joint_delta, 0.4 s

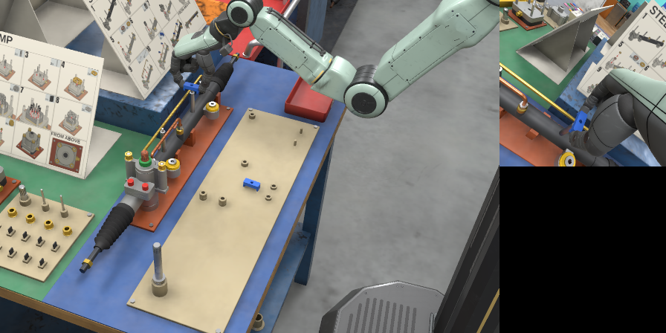R joints 5 26 94 2 -83 -3, 729 -33 1061, 0 0 -100, 100 -3 0, 19, tips 19 30 148, 20 82 150, 8 53 80, -13 49 72. Torso joints 786. Camera 276 1249 2034, 16 -72 -68, -96 -26 5

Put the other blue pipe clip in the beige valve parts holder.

R501509511500479500485t503528492i504472491m500501496r500501496
